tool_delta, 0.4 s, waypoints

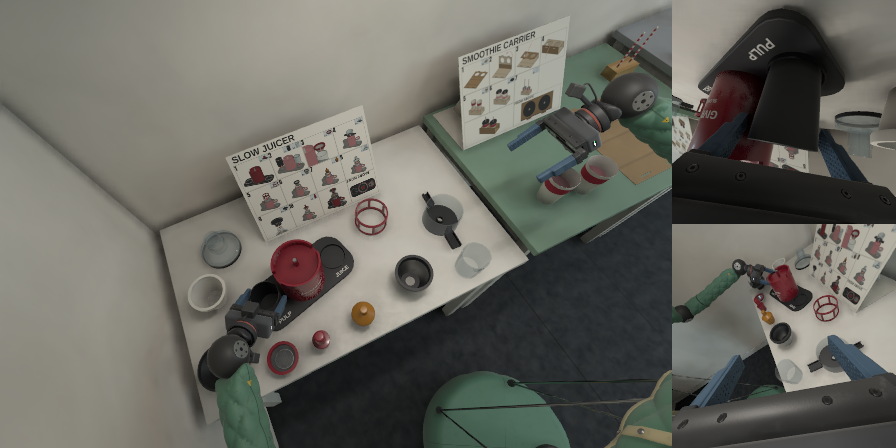R 400 618 479, -78 55 -30, -18 26 95, 110. L -234 879 249, 16 60 78, -98 0 20, 91. Base. Camera 972, -4 88 47, 100 5 0

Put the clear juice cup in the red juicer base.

R380463589485493487486 L491508378479501484500 B500500500
